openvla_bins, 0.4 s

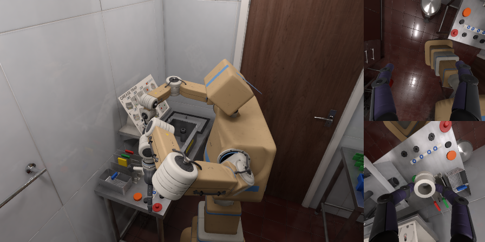R -179 153 1370, 0 83 55, -81 32 -49, 36, tips 0 -26 146, 0 27 146. L -111 279 905, 0 83 56, 7 -55 83, 126, tips 0 75 146, 0 -74 147. Base. Camera 1173, 0 -84 -55

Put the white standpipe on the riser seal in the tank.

127 127 131 127 128 128 43 128 128 128 128 128 128 127 126 131 128 128 128 255 128 128 128 128 128 128 136 76 93
